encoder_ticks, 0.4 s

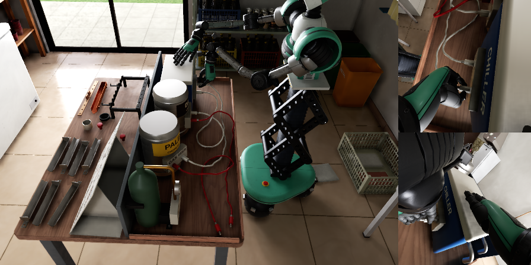R joints 60 35 -55 77 84 -54 -31, 596 -88 181, 12 17 -98, 53 82 21, 30, tips 55 104 74, 27 144 97, 3 155 100, -17 145 97, -40 122 85. L joints 42 -13 -38 67 -2 -105 173, 541 -35 94, 60 -24 -77, 46 -68 57, 0, tips 7 -45 120, 15 -69 127, 7 -45 63, -10 -43 56, -22 -42 51. Torso joints 358. Base. Camera 477 1454 1080, 3 -73 -68, -100 -4 0
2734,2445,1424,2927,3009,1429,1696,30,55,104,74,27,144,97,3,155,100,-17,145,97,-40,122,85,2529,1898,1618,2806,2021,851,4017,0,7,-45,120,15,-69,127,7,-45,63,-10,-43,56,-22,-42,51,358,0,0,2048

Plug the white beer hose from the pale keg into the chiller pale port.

2764,2410,1404,2861,3014,1369,1653,14,55,104,75,25,139,101,25,122,123,-17,140,102,-40,122,86,2513,1906,1613,2834,2015,853,4016,0,18,-64,111,21,-31,110,7,-45,63,-10,-43,56,-22,-42,51,357,0,0,2048
